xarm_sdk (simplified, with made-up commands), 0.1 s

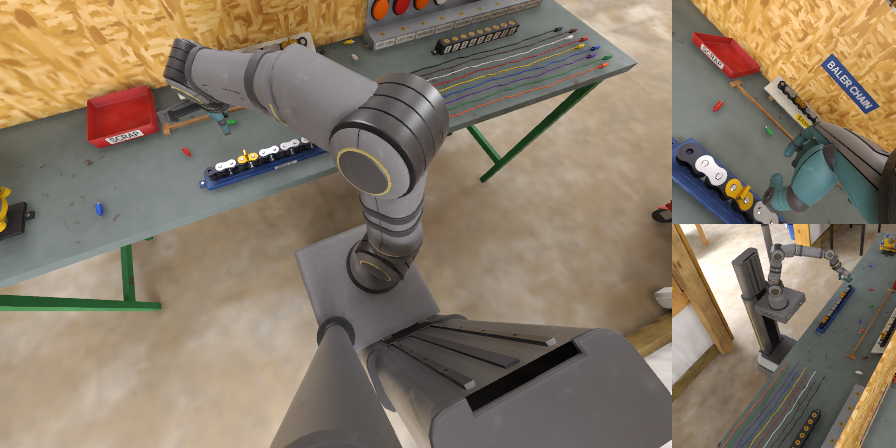R 473 226 165, -1 4 -100, 100 -2 -1, 16, tips 14 20 90, 14 59 92, 6 37 61. Base. Camera -9 138 577, 34 -14 -93, -37 -93 0
arm.set_servo_cartesian([473.0, 226.3, 164.8, -179.6, -2.3, 88.9])
arm.set_gripper_position(165)
arm.move_thumb(13.9, 19.9, 90.1)
arm.move_index(13.9, 59.4, 91.7)
arm.move_middle(5.7, 36.8, 61.1)
base.move(0.0, 0.0, 0.0)

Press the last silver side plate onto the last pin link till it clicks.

arm.set_servo_cartesian([482.0, 153.8, 172.6, -180.0, -0.5, 88.9])
arm.set_gripper_position(168)
arm.move_thumb(13.9, 20.0, 90.1)
arm.move_index(13.8, 59.5, 91.7)
arm.move_middle(5.7, 37.0, 61.8)
base.move(-0.1, 0.1, 0.0)
